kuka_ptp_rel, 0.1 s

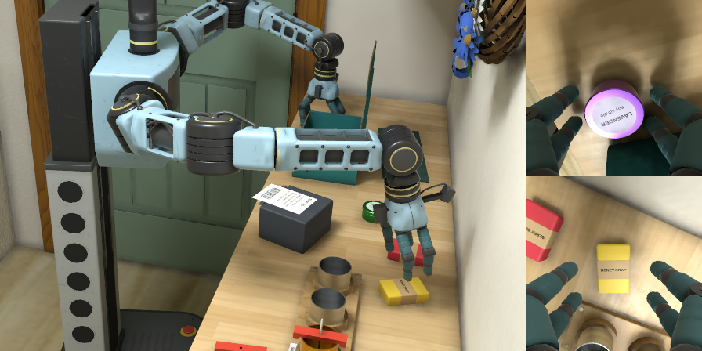R joints 115 56 -118 63 -73 78 -98, 588 -452 91, 22 4 -97, 19 -98 0, 71, tips 19 -44 131, 19 44 131, -19 44 131, -19 -44 131. L joints 117 56 -123 97 -76 79 7, 493 303 20, -1 0 -100, 89 -46 -1, 70, tips 19 43 131, 19 -43 131, -19 -43 131, -19 43 131. Torso joints 585. Base. Camera 291 -1481 785, 2 88 -47, 100 0 5

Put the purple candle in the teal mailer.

L: GRIP(49.5)
L: SET_thumb({thumb_x 0.0, thumb_y -5.6, thumb_z 0.0})
L: SET_index({index_x 0.0, index_y 5.7, index_z 0.0})
L: SET_middle({middle_x 0.0, middle_y 5.7, middle_z 0.0})
L: SET_ring({ring_x 0.0, ring_y -5.7, ring_z 0.0})
